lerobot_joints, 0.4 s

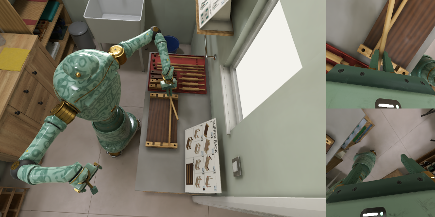R joints 140 76 -108 106 159 -139 84, 403 -423 310, 0 0 -100, 0 -100 0, 110. L joints 103 77 -108 123 100 -66 22, 443 307 101, 27 -24 -93, -68 -73 -1, 12. Torso joints 302. Base. Camera 718 -326 1297, -19 38 -90, 86 51 3
{"right_j1.pos": 139.7, "right_j2.pos": 76.3, "right_j3.pos": -108.1, "right_j4.pos": 106.2, "right_j5.pos": 158.6, "right_j6.pos": -138.9, "right_j7.pos": 84.0, "right_grip.pos": 100, "left_j1.pos": 103.0, "left_j2.pos": 77.2, "left_j3.pos": -108.1, "left_j4.pos": 122.7, "left_j5.pos": 99.5, "left_j6.pos": -66.3, "left_j7.pos": 21.9, "left_grip.pos": 11, "t1.pos": 301.9, "forward.pos": 0.0, "left.pos": 0.0, "turn_left.pos": 0.0}

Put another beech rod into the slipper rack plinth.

{"right_j1.pos": 139.8, "right_j2.pos": 76.3, "right_j3.pos": -108.1, "right_j4.pos": 106.2, "right_j5.pos": 158.7, "right_j6.pos": -139.0, "right_j7.pos": 84.1, "right_grip.pos": 100, "left_j1.pos": 103.1, "left_j2.pos": 58.5, "left_j3.pos": -109.0, "left_j4.pos": 117.2, "left_j5.pos": 101.6, "left_j6.pos": -62.6, "left_j7.pos": 17.0, "left_grip.pos": 0, "t1.pos": 301.3, "forward.pos": -0.1, "left.pos": 0.0, "turn_left.pos": 0.0}
